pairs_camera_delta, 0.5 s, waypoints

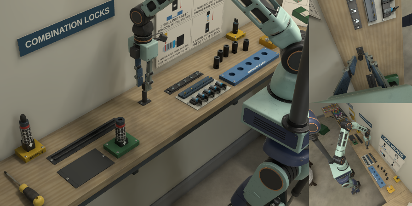R -39 -74 1870, 0 81 59, 70 42 -57, 33. Base. Camera 1154, 0 -80 -60

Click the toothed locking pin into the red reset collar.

position x=+0 y=+0 z=+0 grip=-24 | base forward=+0 left=+0 turn_left=+0.0
